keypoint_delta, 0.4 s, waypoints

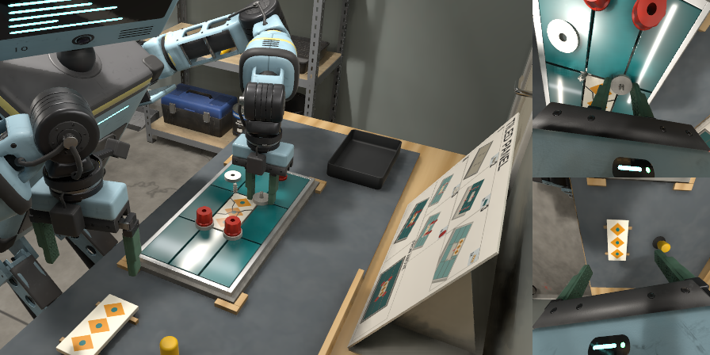R -221 499 533, 1 100 0, 98 -1 -18, 110. L 14 616 861, 0 100 0, 94 0 -35, 35. Base. Camera 666, 2 55 83, 100 -4 0

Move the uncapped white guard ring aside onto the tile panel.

R499501500501500499501500500 L500494500491501504509500497 B500500500
